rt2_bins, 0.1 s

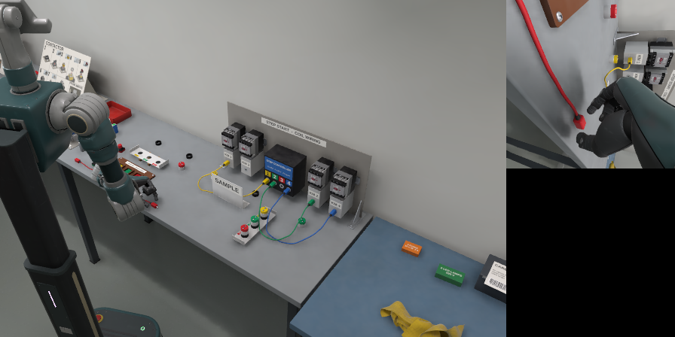R 334 -154 26, -31 -65 -70, 90 -43 0, 19, tips 15 23 125, 15 70 126, 6 44 74, -10 40 66, -22 39 59. Base. Camera -933 -902 1255, 77 20 -61, 23 -97 -2

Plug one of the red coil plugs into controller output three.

0 128 127 126 128 128 128 205 128 128 128 128 128 128 128 128 128 128 128 128 128 128 128 128 128 128
